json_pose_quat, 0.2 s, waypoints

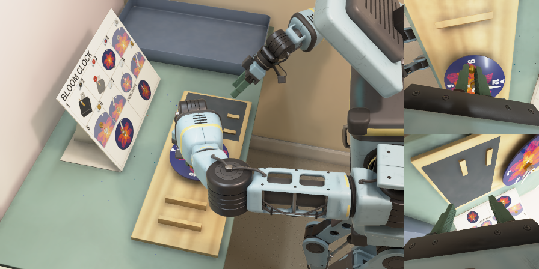R 435 -309 924, 57 30 -77, -8 95 31, 69. L 503 16 904, 0 0 -100, 93 -37 0, 13. Base. Camera 301 901 2031, 13 -66 -74, -97 -23 3
{"right": {"position": [0.435, -0.309, 0.924], "rotation": [0.300, 0.010, 0.940, 0.161], "gripper": 0.069}, "left": {"position": [0.503, 0.016, 0.904], "rotation": [0.001, 0.827, 0.562, -0.003], "gripper": 0.013}, "base": [0.000, 0.000, 0.000]}

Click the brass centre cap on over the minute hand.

{"right": {"position": [0.435, -0.308, 0.924]}, "left": {"position": [0.501, -0.034, 0.906], "rotation": [0.002, 0.827, 0.562, -0.002], "gripper": 0.000}}
